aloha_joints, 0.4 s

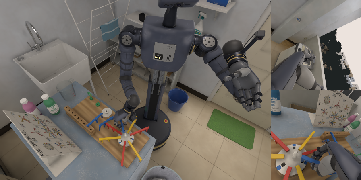R joints 4 5 -23 112 -26 -106 85, 448 -185 116, 9 15 -98, 37 -92 -11, 6, tips 15 35 124, 25 56 125, 7 57 125, -10 43 56, -22 41 51. L joints 57 41 -12 139 28 -103 145, 516 247 656, 85 -52 4, -50 -80 34, 96, tips 15 12 123, 21 -106 124, 4 -106 125, -13 -107 122, -28 -104 102. Torso joints 917. Base. Camera 877 -25 1003, -64 -12 -76, -21 98 2
[0.995, 0.723, -0.214, 2.423, 0.493, -1.795, 2.530, 1.00, 0.015, 0.012, 0.123, 0.021, -0.106, 0.124, 0.004, -0.106, 0.125, -0.013, -0.107, 0.122, -0.028, -0.104, 0.102, 0.076, 0.084, -0.397, 1.952, -0.451, -1.846, 1.483, 0.07, 0.015, 0.035, 0.124, 0.025, 0.056, 0.125, 0.007, 0.057, 0.125, -0.010, 0.043, 0.056, -0.022, 0.041, 0.051, 0.917, 0.000, 0.000, 0.000]

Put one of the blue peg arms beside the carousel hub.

[0.991, 0.723, -0.215, 2.420, 0.491, -1.790, 2.529, 1.00, 0.015, 0.012, 0.123, 0.021, -0.106, 0.124, 0.004, -0.106, 0.125, -0.013, -0.107, 0.122, -0.028, -0.104, 0.102, -0.056, 0.202, -0.503, 2.020, -0.523, -1.625, 1.723, 0.00, 0.019, 0.056, 0.115, 0.022, 0.045, 0.122, 0.006, 0.047, 0.120, -0.010, 0.042, 0.056, -0.021, 0.040, 0.052, 0.918, 0.000, 0.000, 0.000]
